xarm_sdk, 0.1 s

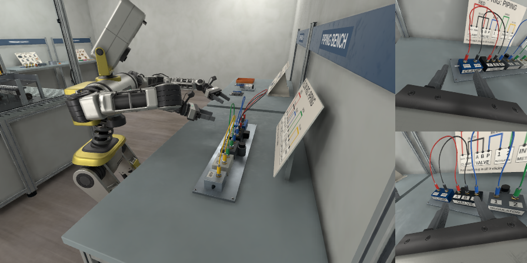R 482 95 140, 92 19 -33, 20 -98 -1, 59. L 560 380 141, 76 -55 -34, -59 -81 0, 59. Base. Camera 502 -867 497, -8 91 -42, 100 8 -2
right.set_servo_cartesian([482.5, 95.0, 140.0, -178.7, -70.5, 10.2])
right.set_gripper_position(460)
left.set_servo_cartesian([559.9, 380.5, 140.6, -180.0, -70.1, -35.9])
left.set_gripper_position(460)
base.move(0.0, 0.0, 0.0)

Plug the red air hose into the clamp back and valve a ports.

finish()
